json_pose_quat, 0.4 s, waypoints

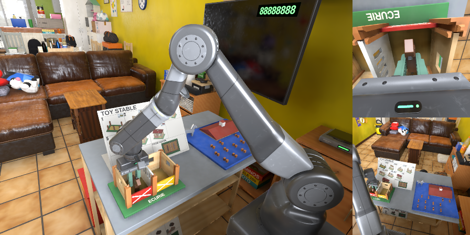R 502 295 811, -1 0 -100, -2 100 0, 19. Base. Camera -46 508 1383, 73 -53 -44, -57 -82 6
{"arm": {"position": [0.502, 0.295, 0.811], "rotation": [0.003, 0.012, -1.000, 0.001], "gripper": 0.019}, "base": [0.000, 0.000, 0.000]}

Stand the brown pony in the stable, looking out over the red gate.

{"arm": {"position": [0.502, 0.296, 0.811], "gripper": 0.042}}
